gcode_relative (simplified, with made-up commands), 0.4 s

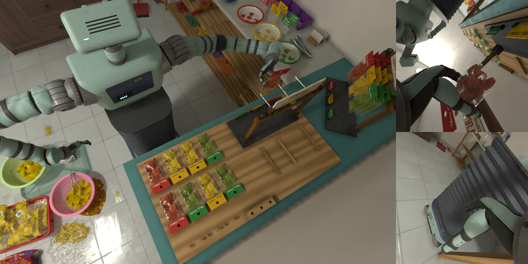R 62 -378 696, 1 0 -100, -50 87 -1, 81, tips 13 -10 103, 18 89 104, 3 90 105. L 346 596 1005, 98 -20 1, 20 98 -2, 77, tips 13 5 104, 17 -85 105, 3 -84 106. Base. Camera 663 -43 1749, -33 24 -91, 51 86 4

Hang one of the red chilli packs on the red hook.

T2 G91 G1 X31.6 Y53.6 Z-56.5 A-0.5 B-8.2 C7.8 S62.6
T2 M100 (thumb) -1.3 0.6 0.7
